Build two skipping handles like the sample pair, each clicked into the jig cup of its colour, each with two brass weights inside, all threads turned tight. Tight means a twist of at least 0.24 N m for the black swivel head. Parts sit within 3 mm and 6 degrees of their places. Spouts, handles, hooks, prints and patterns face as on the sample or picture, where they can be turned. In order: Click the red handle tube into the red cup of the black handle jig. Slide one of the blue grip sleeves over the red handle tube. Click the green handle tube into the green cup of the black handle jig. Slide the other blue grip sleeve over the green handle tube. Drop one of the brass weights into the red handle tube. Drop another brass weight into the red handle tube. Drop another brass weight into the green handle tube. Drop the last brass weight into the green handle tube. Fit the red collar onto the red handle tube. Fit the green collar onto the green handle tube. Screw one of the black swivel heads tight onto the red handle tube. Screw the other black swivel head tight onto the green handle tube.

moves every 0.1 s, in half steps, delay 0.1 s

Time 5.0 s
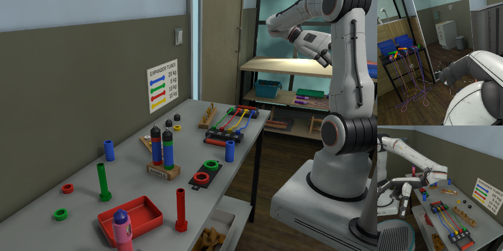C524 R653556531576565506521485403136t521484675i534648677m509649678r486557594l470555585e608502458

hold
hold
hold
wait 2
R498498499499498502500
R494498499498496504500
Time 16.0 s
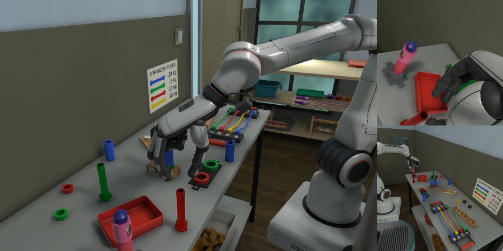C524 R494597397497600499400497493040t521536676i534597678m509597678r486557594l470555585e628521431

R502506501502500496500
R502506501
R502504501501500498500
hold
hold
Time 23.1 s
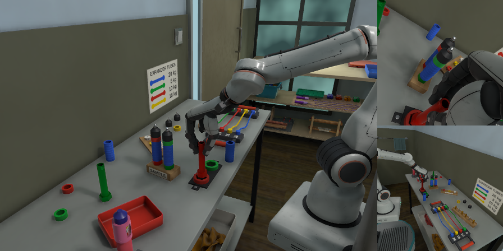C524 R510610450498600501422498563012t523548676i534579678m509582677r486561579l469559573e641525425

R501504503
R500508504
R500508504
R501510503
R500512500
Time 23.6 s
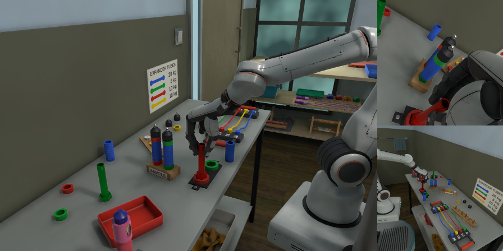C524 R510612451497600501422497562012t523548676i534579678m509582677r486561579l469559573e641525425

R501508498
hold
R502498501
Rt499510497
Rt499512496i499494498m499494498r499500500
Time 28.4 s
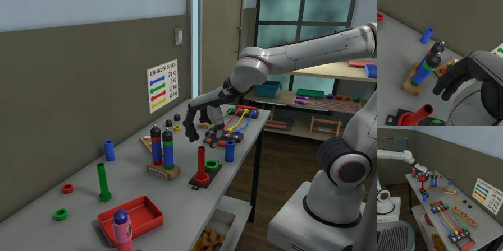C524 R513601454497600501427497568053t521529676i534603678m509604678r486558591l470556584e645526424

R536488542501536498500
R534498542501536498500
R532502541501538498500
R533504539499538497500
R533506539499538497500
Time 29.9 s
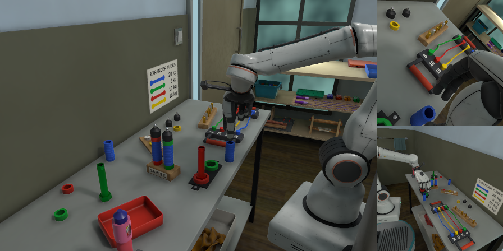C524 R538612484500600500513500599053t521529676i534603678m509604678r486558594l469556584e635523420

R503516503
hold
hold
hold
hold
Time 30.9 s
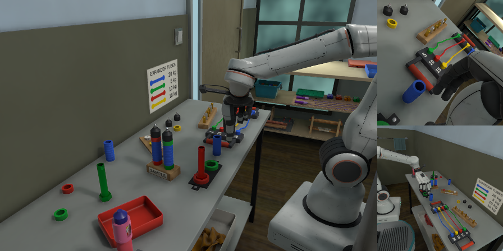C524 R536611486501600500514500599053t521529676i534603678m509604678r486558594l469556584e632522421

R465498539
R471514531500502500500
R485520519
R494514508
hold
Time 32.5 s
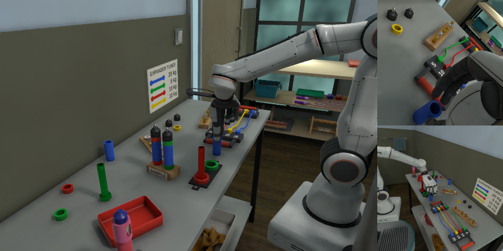C524 R528623497501600500516500599035t522537676i534594678m509591678r486558594l469556584e616520426

R500522500t500504500i500496500m500495500
R501512498t500504500i500496500m500495500
Rt500504500i500496500m500495500
R502500501t500499500i500501500m500499500
Rt500504499i499500500m500499499r500500499l501500500
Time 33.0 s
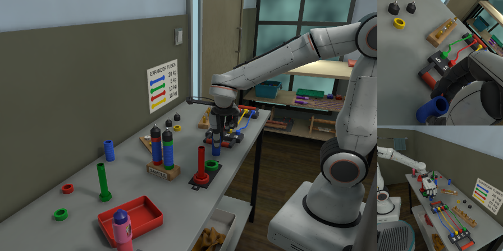C524 R528626497501600500516500599027t522539677i534589678m509586678r486558594l469556584e615520426

Rt500508498i499498499m500498498r500500496l501500497
R502496501l501501496
R501482498t500506499m500497499r500500496
R500464496i500497499m500496499r500500496l501501497
R496446485500496500500t500506499r500500496l501501497
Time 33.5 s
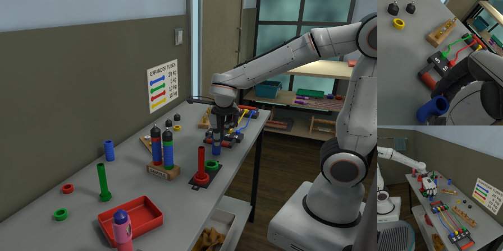C524 R528624496500600500515500599026t522541676i533590678m509586678r486558589l470557580e616520426

R490434469500488500500t500507499r500501496l500501497
R484430453500478500500i500497500r500501496l500501497
R480430443500468500500t501508498i500496499r500501496l500501497
R478432437500464500500t501509498i499495499m500495498r499501496l500501497
R477436435498464499500l500501497
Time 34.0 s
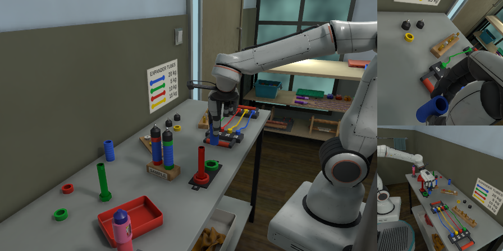C524 R524606485500600502497498600025t522541676i534589678m509586678r486559583l470559575e628521423

R475438429497464501500r499502498
R474442427497464501500r500502498
R474446427497464501500
R473450424497464501500
R473460424497468501500
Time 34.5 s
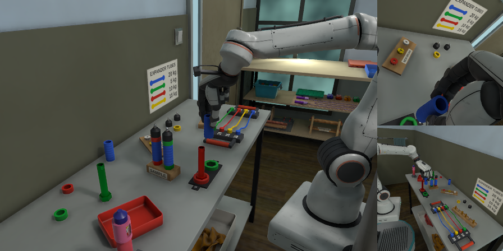C524 R516589464500600502461498592025t522541676i533589678m509585678r486561580l469560572e637523425

R475472429497474501500
R480498447497484501500
R487522466
R494532484
R498528495
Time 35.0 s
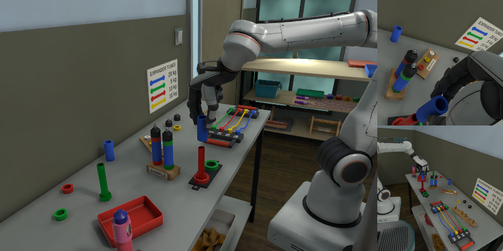C524 R511589451500600501449498586025t522541676i533589678m509585678r486561580l469560572e636523428

R500514500
R502504501498498499500
hold
hold
R502502501
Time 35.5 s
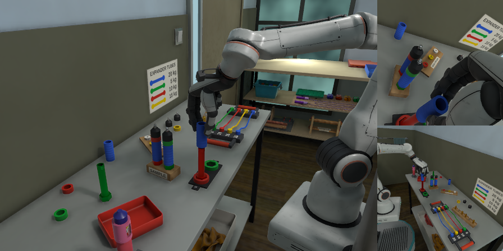C524 R511592451500600500448500586025t522541676i533589678m509585678r486561580l469560572e636523428

R502506501
R501506503
R501506503
R502508505
R502508505
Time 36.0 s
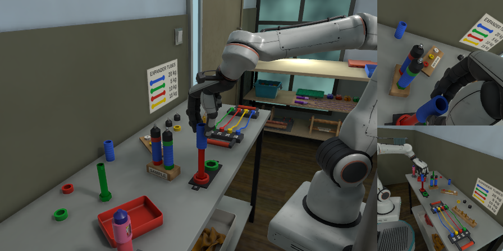C524 R511593451500600500448500586025t522541676i533589678m509585678r486561580l469560572e636523428

R501510503
R500510500
hold
R502502501
hold
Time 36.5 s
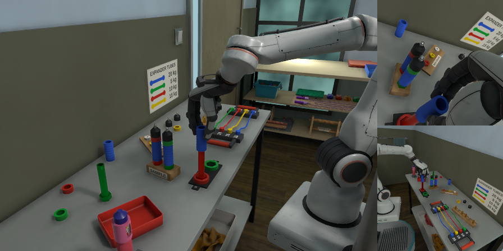C524 R511595451500600500448500586025t522541676i533589678m509585678r486561580l469560572e636523428

hold
R502510501t500511497i499494498
R502520501t501516496i499492498m499493498
R500536500t501517496m499493497
R500548500i499491498m499492497
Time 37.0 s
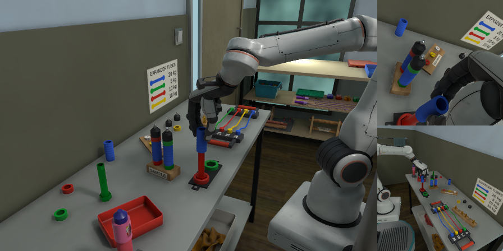C524 R511599451500600500448499586024t522542676i534589678m509585678r486561580l469560572e635523428

R502558501
R502564501
R502566501
R502564501
R502554501
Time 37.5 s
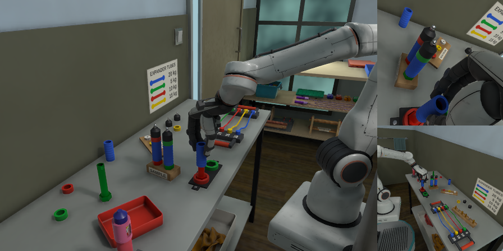C524 R511615451500600501448499586023t522542676i534589678m508584677r486561580l469560572e632522428

R502546501
R502536501
R502526501
R502518501
hold
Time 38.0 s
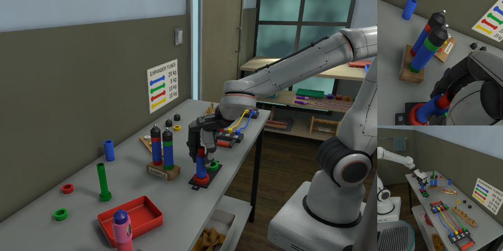C524 R511622451499600501448499586022t521542676i534589678m508583677r486561580l469560572e630521428

Rt503517495i498491497m500496499
hold
Rt502513497i499493498m500497499
R500506500t501504500i500498500m500499500
R500500500t500499500i500501500m500501500
R500500500t500499500i500501500
R500498500t500498500i500502500m500502500
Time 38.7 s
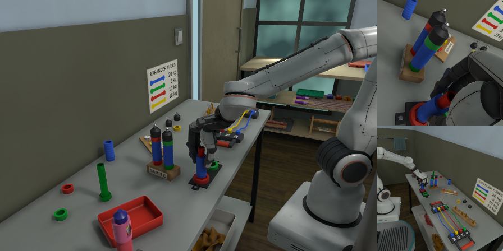C524 R511622451500600500448499586026t520540676i534591678m508584677r486561580l469560572e630522428

Rt500498500i500502500m500502500
Rt501495500i500505500m500507500r500499502l500499502
Rt501496500m501511500r500496504l500500504
Rt501499500r500498508l500499505
R502496501t501500500i500502500m501505501r500499506l501497508
R502482501t501497500i499504500m500504501r500500504
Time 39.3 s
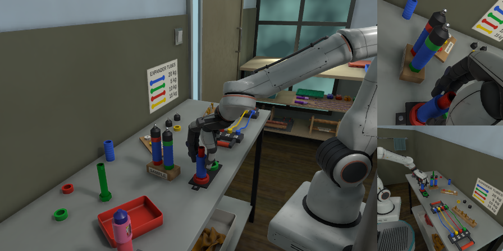C524 R511622451500600500448499586038t521536676i534596678m509596677r486558586l469558577e630522428

R502462501r500500503l501499503
R501440503r500500503l501500502
R499422502499500502500m500501500r500500503l501500502
R493408497501498507500r500500503
R479402493503494512500r500500503l500499501
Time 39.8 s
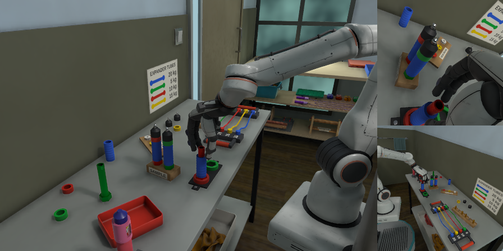C524 R510607451498600500448499586045t522533676i533600678m509599678r486557591l470556584e636523428

R458414486504488520500
R439434479506482527500
R427456476508478530500
R422474474508476530500
R417486474508476530500
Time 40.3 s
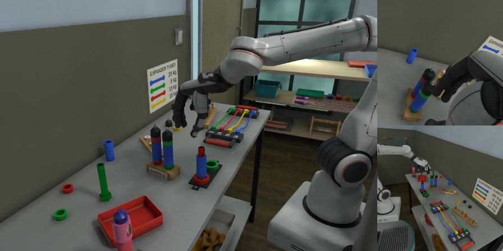C524 R494588446476597505438481576045t522533676i533600678m509600678r486557594l470555584e636523429

R416494473508476530500
R412500471508474521500
R412506471506474511500
R415508475504478500500
R423508481503482488500
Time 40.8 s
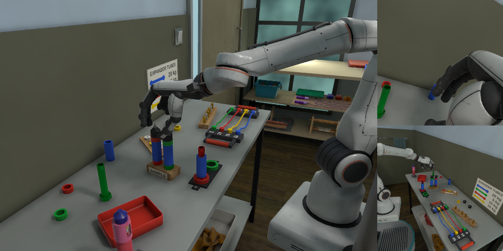C524 R470587439461592504427466559045t522533676i533600678m509600678r486557594l470555584e621520428

R430508484502482481500
R432510485503482479500
R430514484502482477500
R427518482502482477500
R423526481501484474500
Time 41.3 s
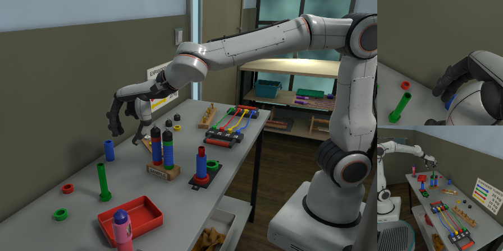C524 R451590433481598501412482544045t522533676i533600678m509600678r486557594l470555584e594522427

R425530482501486474500
R437536485500488480500
R453536488499494488500
R476530494497498497500
R492522499
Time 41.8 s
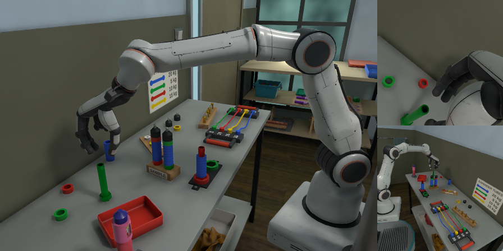C524 R434600429501600500406501535045t522533676i533600678m509600678r486557594l470555584e571530426

R500512500501500503500
hold
hold
hold
hold
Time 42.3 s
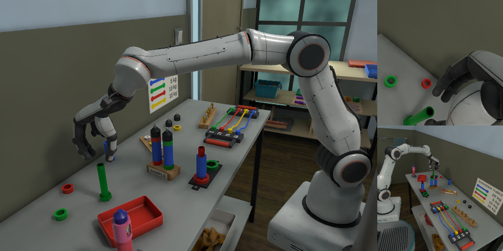C524 R434602428500600500406500535045t522533676i533600678m509600678r486557594l470555584e571530426

hold
hold
R504496500
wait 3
R502508501t500504500i500495500m500495500
R504520502
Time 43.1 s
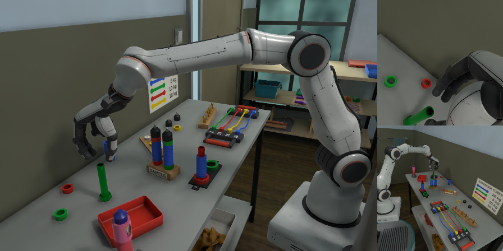C524 R434603428500600501406500535040t522535676i533597678m509597678r486557594l470555584e571530426

R504534502t500504500i500495500m500495500
R502540501t500503500i500495500m500495500
R503542499t500503500i500495500m500495500
R503534499t500503500i500495500m500494500
R504522502t499504500i500495500m500494500
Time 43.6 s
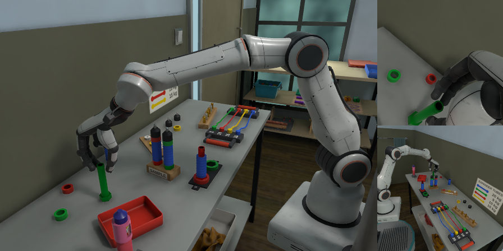C524 R434614428500600500406500535027t522540676i533589678m509588678r486557594l470555584e570531426

R504510502t499504500i500495500m500494500
R502504501t500504500i500494500m500494500
Rt500504500i500494500m500494500
Rt500504500i500494500m500494500
Rt500501500i500499499m500494499
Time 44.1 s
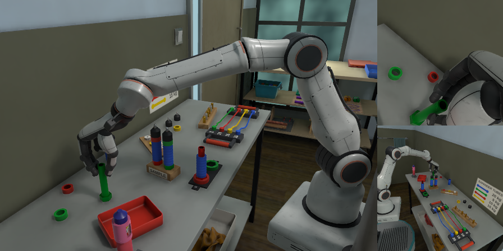C524 R434615429500600501406500535015t521545677i534582679m509580679r486557594l470555584e569531426

R504494500t500502499i500498499m500499499
R504482500t501507498i500497499m500498498r500500498l501501499
R502464501t501510497i499495499m500497498r500500496l501501496
R504442502t501508498i499496499r500500496
R509426504500502500500r500500496l501501496
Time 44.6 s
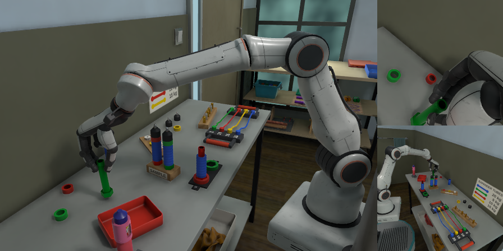C524 R434608429500600500406500535013t522546676i534581678m509579678r486557590l470556581e571530426

R516410507500506500500t500508498i499495498r500500496l501501497
R526402511500508500500t501509498m500496498r500500496l501501497
R536400516498512499500r500501496l500501497
R547402521501514498500r500501496l500500497
R558412526501516498500r499501496l500501497
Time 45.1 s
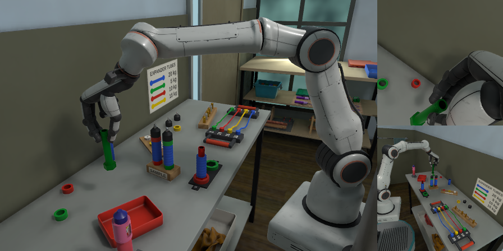C524 R443581433499600500410499545013t522546676i534581678m509579678r486558583l470558575e578527426

R565418531501518498500
R576428536501518498500r499501497l500501498
R581438539501518498500
R589448542499518497500r500502498l500501498
R592458544499518497500
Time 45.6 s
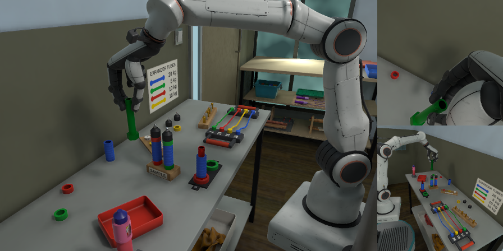C524 R462565442499600500419499558013t522546676i534581678m509579678r486559580l469559573e595522427

R593472546502518496500
R598482546502518496500
R599492549502520496500
R599502549499520497500
R595518547499518497500
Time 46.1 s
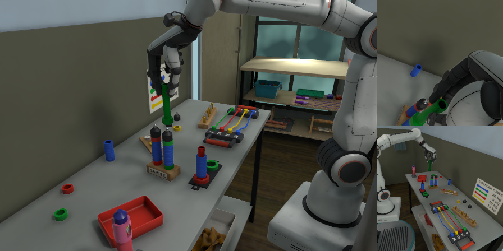C524 R488561454499600499430500571013t522546676i534581678m509579678r486560579l469560572e616520427

R595530547502518496500
R590544545502518496500
R583558540502518496500
R572570535502518496500
R562580532502518496500
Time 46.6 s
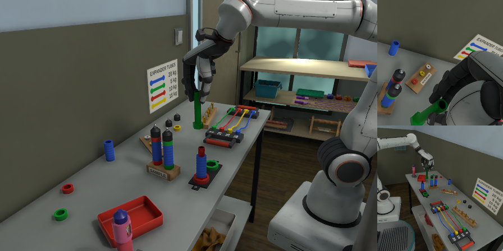C524 R511574465499600499443500582013t522546676i534581678m509579678r486560579l469560572e635523423

R549590527501516498500
R537596519501512498500
R526590511501508498500
R516578507501504498500
R507564503
